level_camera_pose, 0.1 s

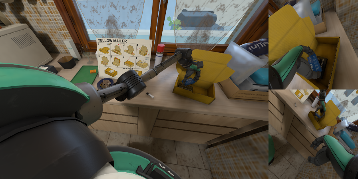R 452 350 -5, 1 100 0, -10 0 100, 34, tips 15 22 125, 24 71 126, 6 71 126, -10 40 67, -22 39 60. L 360 414 442, 5 99 -13, -95 0 -30, 70, tips 16 -5 125, 24 -90 125, 6 -90 125, -10 -43 56, -22 -42 51. Base. Head 34 46. Camera 500, -2 74 67, 100 2 0
R613587249501600500490500600034t500500500i500500500m500500500r500500500l500500500 L590603361505599487405500470070t500500500i500500500m500500500r500500500l500500500 B500500500 E500500

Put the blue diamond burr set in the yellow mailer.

Rr500499500l500501500 L590611361505599487405501470055t501481499i500509500m500509499l501501501
